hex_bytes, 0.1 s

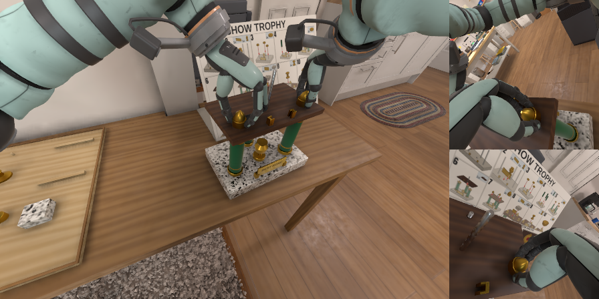R 161 178 300, 0 100 0, 21 0 98, 15, tips 7 25 104, 21 53 105, 5 53 105. L 26 177 235, 0 100 0, -97 0 26, 17, tips 15 -24 104, 21 -54 105, 4 -52 105. Base. Head 0 21. Camera 367, 0 74 67, 100 0 0

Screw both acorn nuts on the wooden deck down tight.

7EE80680A7F88047FFFE6800800800800800800800800800800800800800800800FA6800800800800800800800800800800800800800800
